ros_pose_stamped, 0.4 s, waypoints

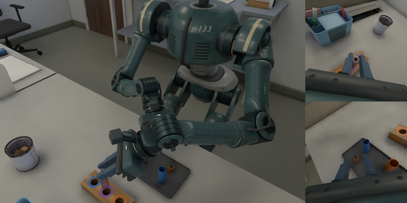R 464 140 821, 41 66 -63, 85 -53 0, 33. L 658 75 875, 49 -59 -64, -76 -65 3, 18. Base. Camera 866 394 1377, -63 -48 -61, -60 80 0
right_pose: {position: {x: 0.4642, y: 0.1403, z: 0.8212}, orientation: {x: -0.790, y: -0.438, z: -0.376, w: 0.208}}
right_gripper: {position: 0.0334}
left_pose: {position: {x: 0.6579, y: 0.0751, z: 0.8753}, orientation: {x: 0.827, y: -0.371, z: 0.379, w: 0.187}}
left_gripper: {position: 0.0185}
base: {forward: 0.0000, left: 0.0000, turn_left: 0.000}

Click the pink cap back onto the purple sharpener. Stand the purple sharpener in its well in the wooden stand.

right_pose: {position: {x: 0.4632, y: 0.1445, z: 0.8206}, orientation: {x: -0.790, y: -0.438, z: -0.376, w: 0.207}}
left_pose: {position: {x: 0.6587, y: 0.0764, z: 0.8727}, orientation: {x: 0.826, y: -0.374, z: 0.379, w: 0.185}}
left_gripper: {position: 0.0000}
base: {forward: -0.0002, left: 0.0000, turn_left: 0.000}
